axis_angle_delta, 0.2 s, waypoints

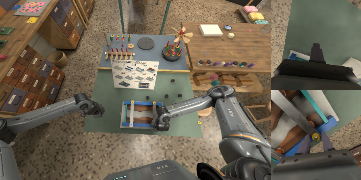R 203 -176 907, 0 0 -100, -70 -72 0, 39. L 384 232 952, 0 0 -100, 100 1 0, 0. Base. Head -12 67. Camera 217 -12 1706, 38 -8 -92, -20 -98 0

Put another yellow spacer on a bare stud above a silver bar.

right position: 0.0 0.0 0.0; gripper: 4.2
left position: 0.0 0.0 0.0; gripper: 0.0
base: 0.0 0.0 0.0
